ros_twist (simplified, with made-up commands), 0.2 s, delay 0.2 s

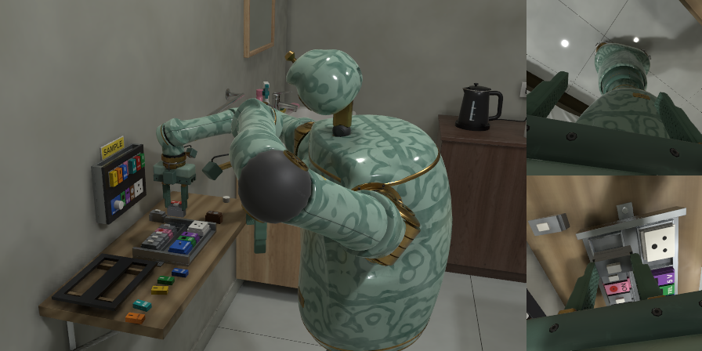R 434 -429 941, -1 0 -100, -92 40 1, 41. L 279 122 1113, 0 0 -100, 0 -100 0, 110. Base. Camera 409 1041 1567, -14 -93 -35, -99 15 2

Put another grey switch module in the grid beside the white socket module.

right_twist: {linear: {x: 0.005, y: 0.007, z: -0.030}, angular: {x: 0.00, y: 0.00, z: 0.00}}
right_gripper: {position: 0.030}
left_twist: {linear: {x: 0.000, y: 0.000, z: 0.000}, angular: {x: 0.00, y: 0.00, z: 0.00}}
left_gripper: {position: 0.110}
cmd_vel: {linear: {x: 0.000, y: 0.000}, angular: {z: 0.00}}
